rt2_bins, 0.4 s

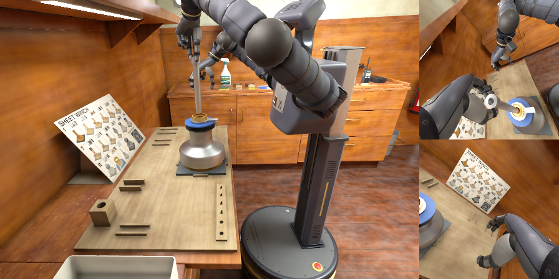R 433 -166 295, 0 0 -100, 99 -11 0, 69, tips 15 5 124, 24 89 126, 6 89 125, -10 40 66, -21 39 59. L 460 52 447, 0 0 -100, -24 97 0, 28, tips 16 -24 125, 24 -66 126, 7 -66 125, -10 -43 56, -22 -42 51. Base. Camera 454 867 510, -4 -90 -43, -100 6 -4

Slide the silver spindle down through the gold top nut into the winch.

0 128 128 128 128 128 128 73 128 128 128 128 128 128 128 128 128 128 128 128 128 128 128 128 128 125 128 128 128 222 128 128 128 128 128 128 128 128 128 128 128 128 128 128 128 128 128 128
